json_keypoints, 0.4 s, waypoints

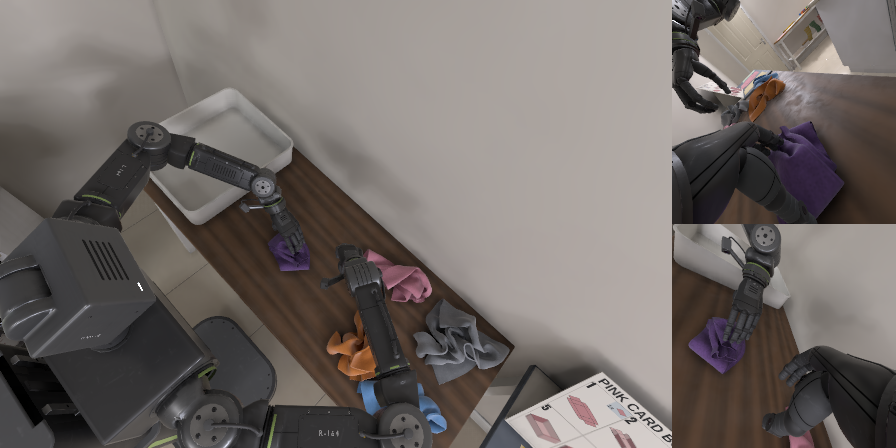R 500 -128 946, -1 0 -100, 65 76 0, 44, tips 12 11 104, 18 68 105, 3 68 105, -11 68 102, -23 70 92. L 468 67 845, -1 -9 -100, 10 99 -9, 81, tips 12 11 103, 18 -89 104, 3 -90 105, -11 -90 103, -24 -88 86. Base. Camera 180 -265 1828, 40 24 -89, 69 -71 13
{"right": {"points": [500.6, -128.2, 1066.3, 478.8, -152.7, 946.5, 520.9, -103.9, 946.2], "thumb": [12.0, 11.1, 104.5], "index": [18.1, 67.9, 105.5], "middle": [2.9, 68.3, 105.3], "ring": [-10.9, 68.3, 102.3], "little": [-23.5, 69.6, 91.7]}, "left": {"points": [469.2, 76.9, 964.4, 473.4, 116.5, 840.5, 463.2, 16.8, 849.2], "thumb": [12.5, 11.0, 103.1], "index": [17.9, -89.0, 104.3], "middle": [3.5, -89.7, 105.3], "ring": [-10.6, -89.7, 102.5], "little": [-23.7, -88.1, 85.6]}, "base": [0.0, 0.0, 0.000]}

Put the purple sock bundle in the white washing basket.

{"right": {"points": [501.3, -128.4, 1067.2, 479.5, -153.0, 947.4, 521.6, -104.1, 947.0], "thumb": [12.2, 10.9, 104.5], "index": [18.1, 67.2, 105.5], "middle": [3.0, 68.5, 105.4], "ring": [-10.9, 68.5, 102.3], "little": [-23.4, 69.8, 91.7]}, "left": {"points": [469.7, 77.4, 939.7, 473.6, 116.9, 815.8, 463.5, 17.2, 824.5], "thumb": [12.5, 10.5, 102.9], "index": [17.8, -89.1, 104.1], "middle": [3.4, -89.9, 105.2], "ring": [-10.5, -89.6, 102.6], "little": [-23.5, -88.3, 85.7]}, "base": [0.2, 0.2, 0.000]}
